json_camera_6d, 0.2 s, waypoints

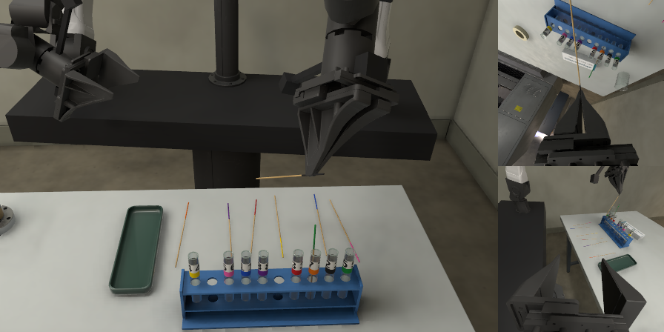R -219 -139 802, 85 53 -5, -36 51 -78, 75. L 74 0 553, -14 98 -16, 86 20 47, 1. Camera 537, 1 -81 -58
{"right": {"position": [-0.219, -0.139, 0.802], "rotation": [0.391, -0.679, -0.622, -0.364, 0.506, -0.782], "gripper": 0.075}, "left": {"position": [0.074, 0.000, 0.553], "rotation": [-0.496, 0.073, 0.865, 0.857, 0.201, 0.475], "gripper": 0.001}}

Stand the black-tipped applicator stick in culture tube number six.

{"right": {"position": [-0.219, -0.139, 0.802], "rotation": [0.391, -0.679, -0.622, -0.364, 0.507, -0.782], "gripper": 0.075}, "left": {"position": [0.047, -0.021, 0.524], "rotation": [-0.355, 0.336, 0.873, 0.915, 0.314, 0.252], "gripper": 0.000}}
